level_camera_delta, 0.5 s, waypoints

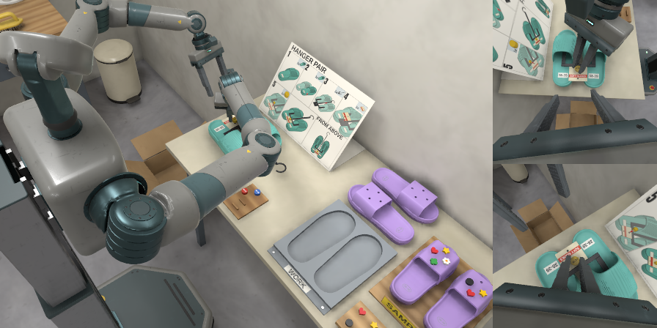R -31 1124 1168, 3 94 35, 100 0 -8, 21. L -94 1048 1259, 30 91 -28, -68 -1 -74, 79. Base. Camera 1187, 1 77 64, 100 -1 0

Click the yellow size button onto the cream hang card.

R500513499500500500490 L500500500 B500500500
